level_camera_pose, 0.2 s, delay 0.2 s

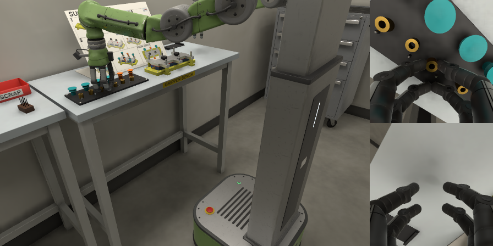R 65 304 1453, 0 100 0, -6 0 -100, 33, tips 19 -24 147, 18 25 147, -18 24 147, -18 -24 147. L -307 375 906, 0 100 0, 8 0 100, 11, tips 18 14 146, 18 -13 146, -18 -6 143, -18 7 143. Base. Camera 1258, -1 51 86, 100 2 0
R516576613500600500494500400033t500500500i500500500m500500500r500500500 L423594477500600500508500600011t500500500i500500500m500500500r500500500 B500500500

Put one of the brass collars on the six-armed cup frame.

L423590477500600500508500600000t500491496i500513495m500504498r500496498
